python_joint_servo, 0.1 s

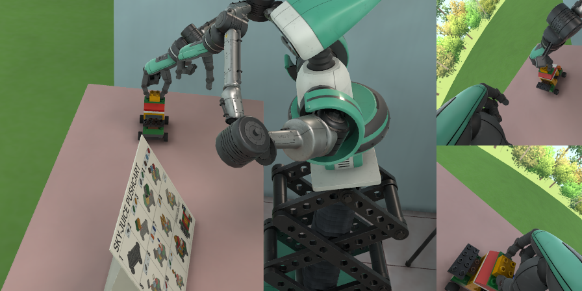R joints 120 57 -102 118 64 -66 63, 560 -159 140, 2 1 -100, 100 7 2, 14, tips 18 26 124, 20 66 125, 7 45 62, -10 43 56, -22 41 51. L joints 121 45 -65 121 90 -93 52, 432 62 327, -1 0 -100, -90 43 1, 53, tips 15 0 125, 15 -93 126, 6 -44 74, -10 -40 66, -22 -39 59. Torso joints 140. Base. Camera 349 1709 1251, 0 -82 -57, -100 -6 8
right.servo_j([2.099, 1.001, -1.778, 2.058, 1.116, -1.160, 1.108])
right.gripper.move(0.014)
right.move_thumb(0.018, 0.026, 0.124)
right.move_index(0.020, 0.066, 0.125)
right.move_middle(0.007, 0.045, 0.062)
right.move_ring(-0.010, 0.043, 0.056)
right.move_little(-0.022, 0.041, 0.051)
left.servo_j([2.113, 0.792, -1.130, 2.121, 1.566, -1.618, 0.915])
left.gripper.move(0.053)
left.move_thumb(0.015, 0.000, 0.125)
left.move_index(0.015, -0.093, 0.126)
left.move_middle(0.006, -0.044, 0.074)
left.move_ring(-0.010, -0.040, 0.066)
left.move_little(-0.022, -0.039, 0.059)
torso.move(0.140)
base.move(0.000, 0.000, 0.000)

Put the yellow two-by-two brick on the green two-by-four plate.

right.servo_j([2.057, 0.992, -1.812, 2.043, 1.071, -1.122, 1.123])
right.gripper.move(0.000)
right.move_thumb(0.019, 0.056, 0.113)
right.move_index(0.020, 0.037, 0.113)
right.move_middle(0.007, 0.044, 0.063)
right.move_ring(-0.010, 0.043, 0.055)
right.move_little(-0.021, 0.041, 0.052)
left.servo_j([2.097, 0.790, -1.143, 2.115, 1.552, -1.606, 0.908])
left.gripper.move(0.054)
left.move_middle(0.006, -0.043, 0.074)
left.move_ring(-0.010, -0.040, 0.065)
left.move_little(-0.021, -0.039, 0.059)
torso.move(0.143)
